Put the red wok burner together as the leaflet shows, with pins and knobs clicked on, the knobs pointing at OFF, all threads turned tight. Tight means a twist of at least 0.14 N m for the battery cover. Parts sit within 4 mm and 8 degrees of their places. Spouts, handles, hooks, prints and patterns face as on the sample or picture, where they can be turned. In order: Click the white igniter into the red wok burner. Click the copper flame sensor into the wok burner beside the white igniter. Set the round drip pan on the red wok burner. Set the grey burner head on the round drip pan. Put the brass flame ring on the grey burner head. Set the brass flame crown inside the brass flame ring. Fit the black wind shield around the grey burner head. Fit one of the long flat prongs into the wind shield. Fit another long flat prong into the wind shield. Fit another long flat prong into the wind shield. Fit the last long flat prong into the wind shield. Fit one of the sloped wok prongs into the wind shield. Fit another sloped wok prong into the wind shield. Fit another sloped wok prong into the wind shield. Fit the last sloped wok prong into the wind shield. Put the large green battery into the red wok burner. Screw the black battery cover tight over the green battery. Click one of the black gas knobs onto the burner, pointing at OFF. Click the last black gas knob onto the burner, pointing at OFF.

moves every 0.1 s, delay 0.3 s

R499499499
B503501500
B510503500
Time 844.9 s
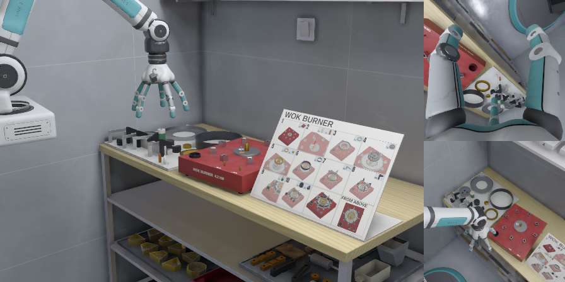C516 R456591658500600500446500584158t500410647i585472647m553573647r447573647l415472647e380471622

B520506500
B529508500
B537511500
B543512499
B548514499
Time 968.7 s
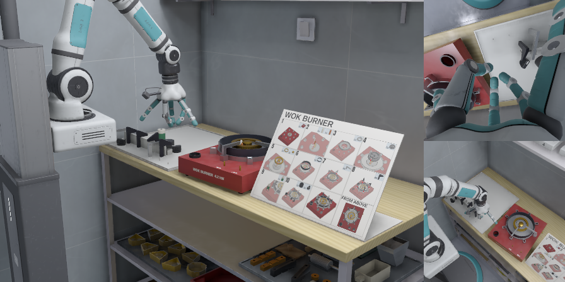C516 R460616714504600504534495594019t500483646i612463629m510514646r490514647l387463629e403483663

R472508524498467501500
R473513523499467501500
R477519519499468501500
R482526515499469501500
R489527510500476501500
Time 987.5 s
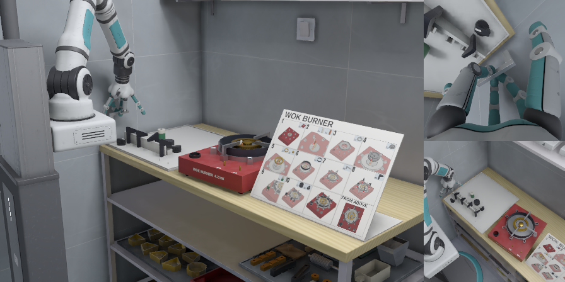C516 R403616783484595528453468582005t500489646i590471645m506508646r494508646l403468642e397490688

R555497462493518502500
R555499462494518501500
R555501462494518501500
R555500462494518501500
R556500462495518500500
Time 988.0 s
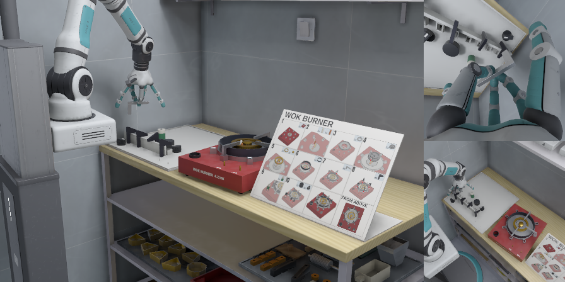C516 R431608765487597522482476595005t500489646i590471645m506508646r494508646l403468642e402486677

R556500461495519500500
R555500461495519500500
R555500462495518500500
R556501462495518500500
R556500462495519499500
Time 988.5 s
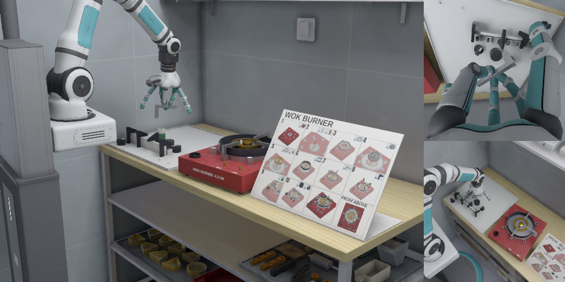C516 R460608745492598516516485598005t500489646i590471645m506508646r494508646l403468642e411487673

R555500462496519499500
R555500462496519499500
R555502462496518499500
R554504462496518498500
R548510467497515498500
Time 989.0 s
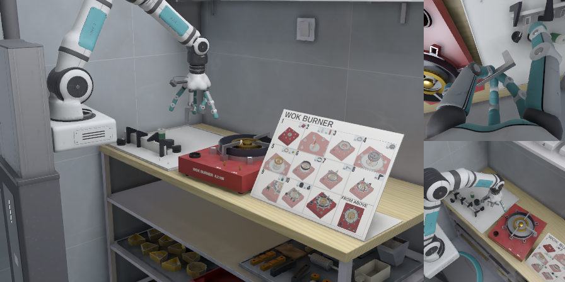C516 R490608725496599510548493587004t500489646i590471645m506508646r494508646l403468642e423491671

R537517475498511499500
R523521484499506499500
R509521493
R501515498
hold
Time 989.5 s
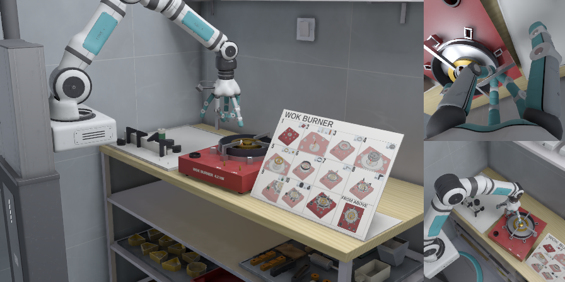C516 R515614708500600505570497572004t500489646i590471645m506508646r494508646l403468642e436498670

R499501500t500518488i499500500m490488491r509488491l501501500
hold
R499499499l502501501
R499499499l504501502
R499501499502501499500
